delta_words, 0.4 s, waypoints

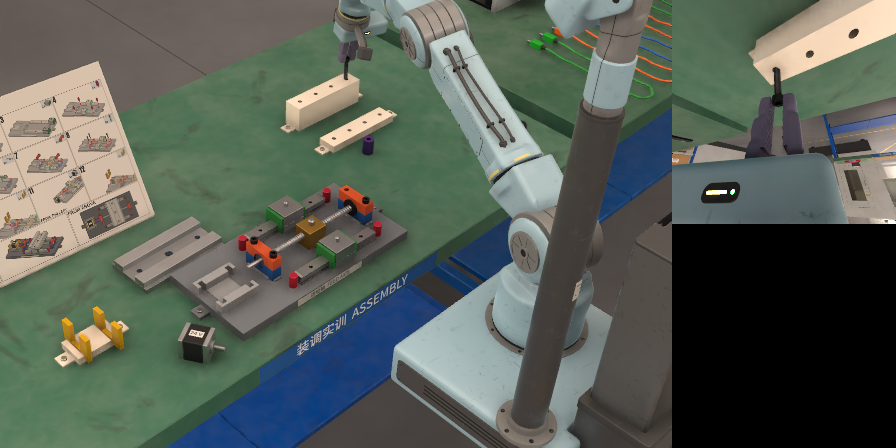R 67 1104 1899, -11 98 18, -87 0 -50, 11. Base. Camera 1217, 3 63 77, 100 -4 0

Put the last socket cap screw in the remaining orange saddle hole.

R right 1 up 55 near 52 ccw 16 close 11 B500500500
